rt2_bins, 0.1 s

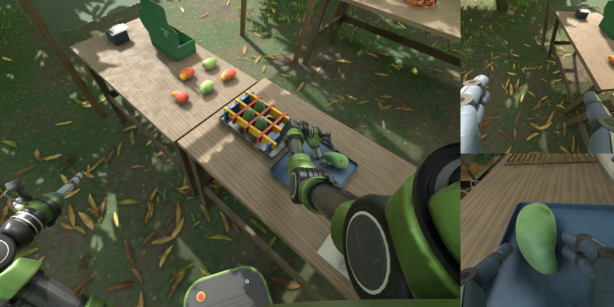R 490 -585 33, -61 -54 -57, -66 75 0, 67, tips 0 -43 146, 12 41 147, -12 41 147. L 471 385 298, 77 28 -57, 34 -94 0, 126, tips 0 75 145, 12 -74 147, -12 -74 147. Base. Head -16 57. Camera 101 -20 862, 53 -15 -84, -27 -96 0

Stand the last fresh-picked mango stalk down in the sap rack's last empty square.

0 128 128 128 128 128 128 132 128 132 128 128 124 128 128 124 128 128 128 128 128 128 128 0 128 128 128 128 128 128 128 128 128 128 128 128 128 128
